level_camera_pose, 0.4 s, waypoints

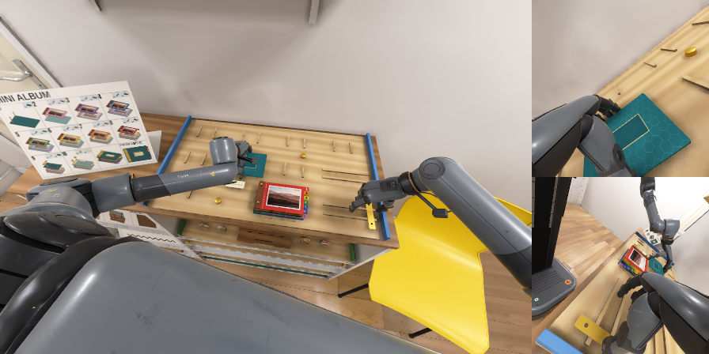R 321 589 275, 0 100 0, -99 0 14, 47, tips 17 3 123, 27 90 124, 6 43 75, -13 40 66. L -86 624 487, 3 100 2, -15 2 -99, 96, tips 17 18 119, 30 -110 121, 6 -112 122, -18 -110 120. Base. Head 19 56. Camera 644, 0 83 56, 100 0 0
R580647319500600500401500514047t500500500i500500500m500500500r500500500 L478656372503600502485502401096t500500500i500500500m500500500r500500500 B500500500 E500500

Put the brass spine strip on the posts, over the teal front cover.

Rt500501500 L478651372503600502485502401096t500494502i500505502m500501500r500502500 E501500
